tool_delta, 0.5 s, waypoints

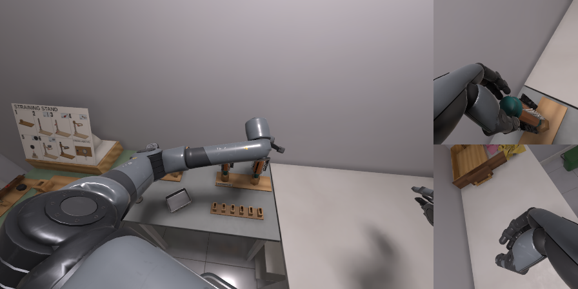R 589 415 213, 8 54 84, 69 58 -43, 17, tips 17 30 124, 25 64 124, 6 63 124, -13 40 66. L 206 514 459, 0 100 -1, -59 -1 -81, 45, tips 17 -16 124, 26 -77 125, 6 -77 125, -13 -40 66. Base. Camera 756, 0 70 71, 100 0 0

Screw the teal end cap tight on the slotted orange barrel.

R500501500500500500501t501500500i500500500m500500500r500500500 L502499500502500392485t500492500i500509500m500509500r500500501 B500500500
